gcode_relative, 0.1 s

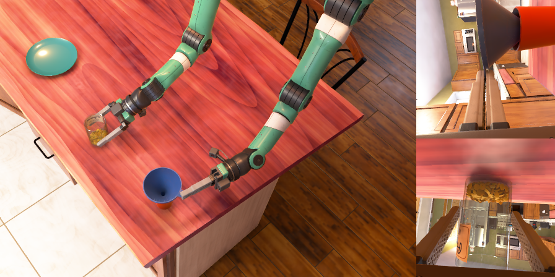R 487 -370 48, 73 -49 -48, 56 83 0, 80. L 572 17 137, 86 -51 0, 0 0 -100, 2. Base. Camera 1049 264 1355, -48 -19 -86, -47 88 6

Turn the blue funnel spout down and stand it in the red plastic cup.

T1 G91 G1 X0.8 Y-1.6 Z-1.2
T2 G91 G1 X0.3 Y0.2 Z-0.6 A0.0 B0.0 C0.0 S3.2
